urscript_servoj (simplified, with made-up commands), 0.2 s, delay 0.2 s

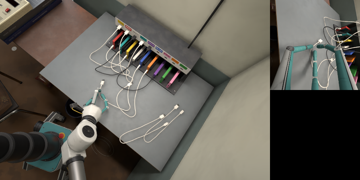R joints -47 51 -13 129 -19 -30 116, 367 -279 29, 72 18 -67, 53 -76 37, 16, tips 0 -15 199, 12 7 199, -13 7 199. Torso joints 465. Base. Camera 180 -464 841, 32 3 -95, 33 -94 8
servoj([-0.8155, 0.8886, -0.2234, 2.2549, -0.3358, -0.5202, 2.0190])
rq_move(231)
set_thumb([0.000, -0.015, 0.199])
set_index([0.012, 0.007, 0.199])
set_middle([-0.013, 0.007, 0.199])
set_torso([0.465])
set_base([0.000, 0.000, 0.0000])

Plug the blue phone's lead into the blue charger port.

servoj([-0.7503, 0.8217, -0.2515, 2.3614, -0.2721, -0.7393, 2.1138])
rq_move(239)
set_thumb([0.000, -0.014, 0.199])
set_index([0.012, 0.007, 0.200])
set_middle([-0.012, 0.007, 0.199])
set_base([0.000, 0.000, -0.0001])
